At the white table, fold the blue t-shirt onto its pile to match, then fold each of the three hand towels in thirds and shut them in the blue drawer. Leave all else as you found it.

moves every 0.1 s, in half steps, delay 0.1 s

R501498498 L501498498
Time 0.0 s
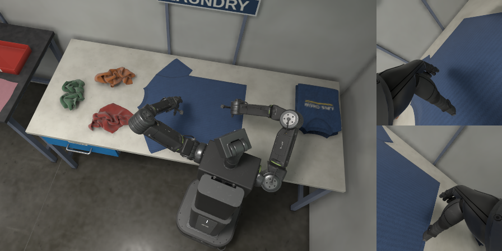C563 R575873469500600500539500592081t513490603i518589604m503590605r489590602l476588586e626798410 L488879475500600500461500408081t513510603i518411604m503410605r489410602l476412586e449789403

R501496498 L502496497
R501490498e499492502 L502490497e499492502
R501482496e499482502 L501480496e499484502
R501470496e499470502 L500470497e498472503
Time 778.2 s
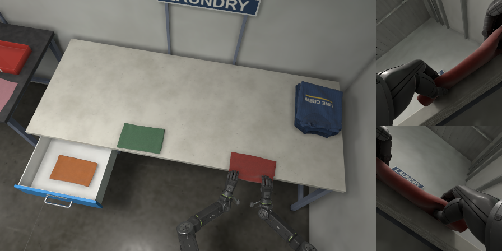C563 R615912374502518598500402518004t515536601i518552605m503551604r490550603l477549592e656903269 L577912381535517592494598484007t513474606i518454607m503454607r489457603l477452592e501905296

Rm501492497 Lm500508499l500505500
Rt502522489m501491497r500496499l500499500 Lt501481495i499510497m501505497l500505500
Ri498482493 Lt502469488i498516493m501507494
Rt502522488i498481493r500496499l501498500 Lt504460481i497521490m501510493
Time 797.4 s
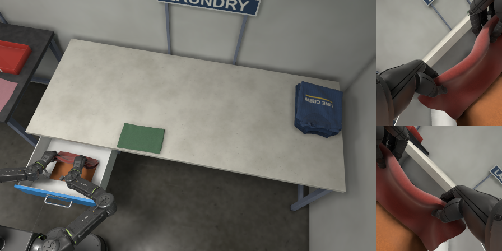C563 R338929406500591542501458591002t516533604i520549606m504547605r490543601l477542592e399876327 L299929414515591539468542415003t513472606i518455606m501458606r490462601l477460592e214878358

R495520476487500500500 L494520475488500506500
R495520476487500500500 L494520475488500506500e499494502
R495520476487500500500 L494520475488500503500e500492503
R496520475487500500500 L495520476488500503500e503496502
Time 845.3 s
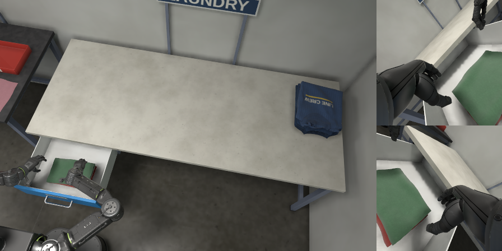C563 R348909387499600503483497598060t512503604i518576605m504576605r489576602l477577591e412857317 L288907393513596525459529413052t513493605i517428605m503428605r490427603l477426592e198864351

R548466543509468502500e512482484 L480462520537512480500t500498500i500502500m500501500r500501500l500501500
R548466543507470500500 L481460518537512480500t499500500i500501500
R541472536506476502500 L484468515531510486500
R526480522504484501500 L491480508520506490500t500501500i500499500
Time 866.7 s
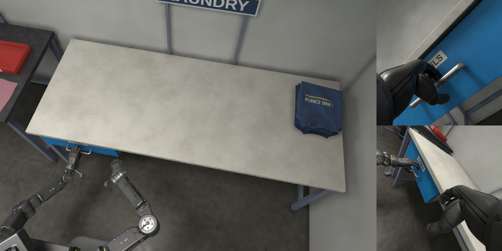C563 R401902383497600508459491591060t512503604i518576605m504576605r489576602l477577591e457853299 L327948431515557580489582444041t512488604i518433605m503433605r490433602l477431592e276912327

L494482475l500498500
L492476464t500505500i500496500m500496500r500496500l500495500
L490466450i500496500m500496500r500496500l501497500
L486454435t500504500i500496500m500496500r500496500l500497500
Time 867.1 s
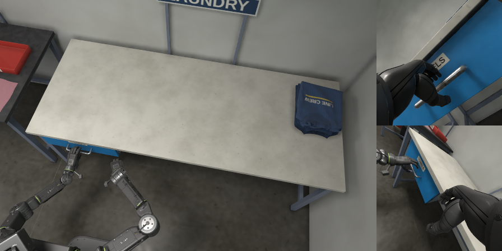C563 R401902383497600508459491591060t512503604i518576605m504576605r489576602l477577591e457853299 L326945427515558580489582444050t512492604i518429605m503429605r490429602l477427592e272913324

L483442422t500504500i500496500m500496500r500496500l500497499e425504457
L482430414498500499500t500504500i500496500m500496500r500496500l500496499e418494459
L480424410492500501500t500506500i500494500m500494500r500494500l500495498
L481418408486500502500t500504500i500497500m500497500r500497500l500497499
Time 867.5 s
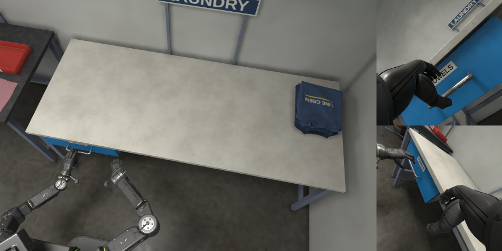C563 R401902383497600508459491591060t512503604i518576605m504576605r489576602l477577591e457853299 L324937416515558580489582443060t512497604i518424605m503424605r490423603l477422591e261914317

L481414408482502504500t500508500i500493500m500493500r500493500l500494497
L483416412479502504500t500504500i500497500m500497500r500497500l500497499
L486424422479502504500t500507499i500494499m500492500r500493499l499494497e440456500
L488436436479502504500t501506499i500494499m500493500r500493499l499494497
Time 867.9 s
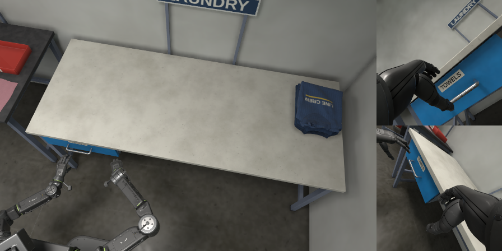C563 R401902383497600508459491591060t512503604i518576605m504576605r489576602l477577591e457853299 L321924402514565575488576436075t512505604i518417605m503417605r490417603l477417589e248909313

L490448450482500504500
L494464465488500503500
L496478479
hold
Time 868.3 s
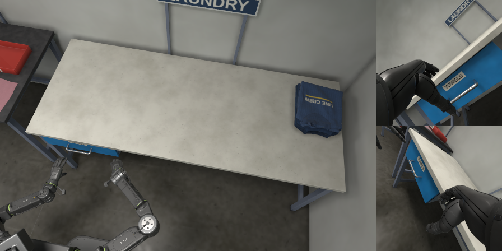C563 R401902383497600508459492591060t512503604i518576605m504576605r489576602l477577591e457853299 L320916393513572568487569429081t513511603i518410604m503411605r490410602l476412586e242904313

hold
hold
hold
hold
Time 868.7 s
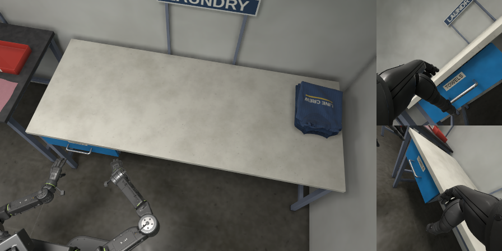C563 R401902383497600508459492591060t512503604i518576605m504576605r489576602l477577591e457853299 L319915392513573567486568428081t513511603i518411604m503410605r490410602l476412586e241903314

hold
hold
hold
hold
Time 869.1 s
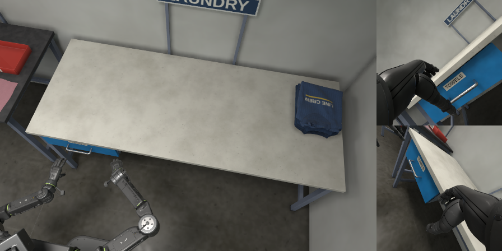C563 R401902383497600508459492591060t512503604i518576605m504576605r489576602l477577591e457853299 L319915392513573567486568428081t513511603i518411604m503410605r490410602l476412586e241903314

hold
hold
hold
hold
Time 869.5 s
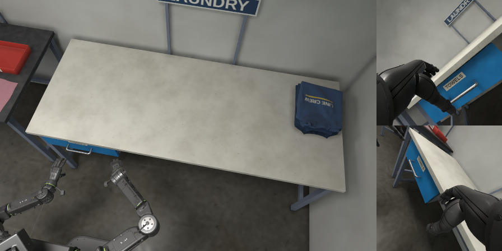C563 R401902383497600508459491591060t512503604i518576605m504576605r489576602l477577591e457853299 L319915392513573567486568428081t513511603i518411604m503410605r490410602l476412586e241903314

done
